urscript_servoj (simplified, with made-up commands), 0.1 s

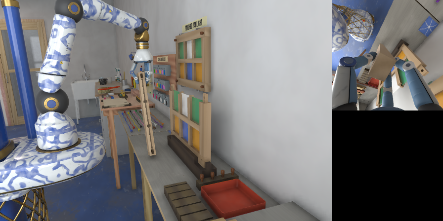R joints -6 11 21 92 -4 76 27, 447 176 1162, 1 1 -100, 100 1 1, 15, tips 0 -36 146, 4 3 145, -5 3 146. Torso joints 566. Base. Camera 231 -914 1263, 27 94 -22, 96 -29 -4
servoj([-0.1088, 0.1959, 0.3698, 1.6112, -0.0675, 1.3328, 0.4778])
rq_move(227)
set_thumb([0.000, -0.036, 0.146])
set_index([0.004, 0.003, 0.145])
set_middle([-0.005, 0.003, 0.146])
set_torso([0.566])
set_base([0.000, 0.000, 0.0000])

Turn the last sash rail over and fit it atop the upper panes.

servoj([-0.0121, 0.1487, 0.3565, 1.6599, 0.1245, 1.2707, 0.3222])
rq_move(201)
set_thumb([0.000, -0.004, 0.132])
set_index([-0.028, -0.016, 0.112])
set_middle([0.029, -0.017, 0.111])
